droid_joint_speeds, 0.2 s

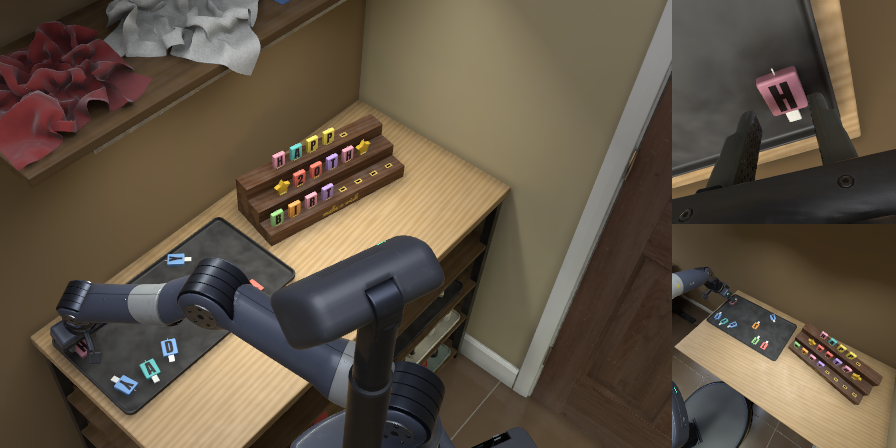R joints -45 73 42 -12 47 32, 582 470 44, 33 11 -94, -33 94 -1, 39. Torso joints 536. Base. Camera -463 421 1461, 59 -31 -74, -42 -91 4

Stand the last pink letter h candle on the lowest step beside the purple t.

[0.01, 0.01, 0.01, 0.07, -0.05, -0.23, 0.64, 0.000, 0.000, 0.000, 0.00]
